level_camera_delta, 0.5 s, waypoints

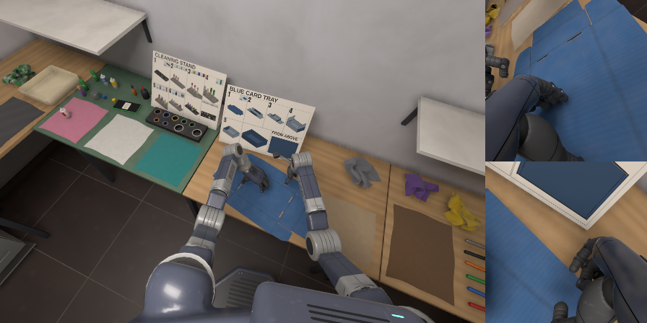R 263 960 473, -14 94 -30, 40 33 86, 27, tips 16 18 106, 16 76 108, 6 44 74, -10 40 66, -22 39 60. L 99 988 443, 1 100 1, -92 1 40, 88, tips 15 5 125, 21 -97 126, 5 -101 125, -12 -100 122, -28 -100 104. Base. Camera 1004, 4 86 50, 100 -5 0

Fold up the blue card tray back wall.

R496506494522500490522t499485517i499517517m500500500r500500500l500500500 L498514498500500501485t500497501i500500500m499502501r500499500l500500500 B500500500
